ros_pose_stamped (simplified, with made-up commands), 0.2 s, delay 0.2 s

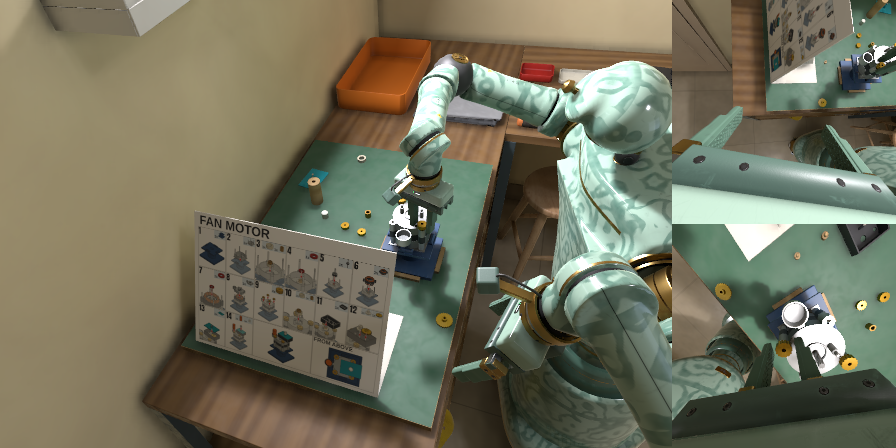R 471 -17 993, 0 0 -100, 83 -56 0, 30. L 401 340 1135, 43 -26 -86, -50 -87 1, 110. Base. Camera 506 686 1728, 15 -68 -72, -99 -10 -11
right_pose: {position: {x: 0.4712, y: -0.0170, z: 0.9933}, orientation: {x: 0.883, y: 0.469, z: -0.001, w: 0.001}}
right_gripper: {position: 0.0297}
left_pose: {position: {x: 0.4012, y: 0.3400, z: 1.1351}, orientation: {x: 0.933, y: -0.248, z: 0.251, w: 0.070}}
left_gripper: {position: 0.1100}
base: {forward: 0.0000, left: 0.0000, turn_left: 0.000}

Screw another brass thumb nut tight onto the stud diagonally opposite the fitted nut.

right_pose: {position: {x: 0.4706, y: -0.0170, z: 0.9931}, orientation: {x: 0.557, y: 0.831, z: -0.001, w: 0.002}}
left_pose: {position: {x: 0.4011, y: 0.3399, z: 1.1353}, orientation: {x: 0.933, y: -0.248, z: 0.251, w: 0.070}}
base: {forward: -0.0001, left: 0.0001, turn_left: 0.000}
